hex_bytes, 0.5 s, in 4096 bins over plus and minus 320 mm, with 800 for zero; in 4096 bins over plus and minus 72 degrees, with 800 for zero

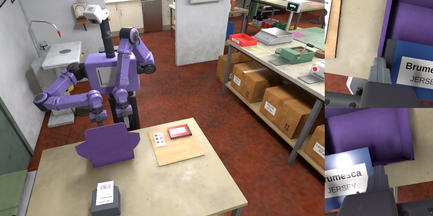R -404 836 925, 6 96 -29, -97 -2 -26, 0. L -254 836 968, 11 96 -28, -96 3 -27, 0. Base. Camera 962, -3 59 81, 100 4 0

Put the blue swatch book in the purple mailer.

8017F9801800800800FF38027FB800800800800FFF801800805
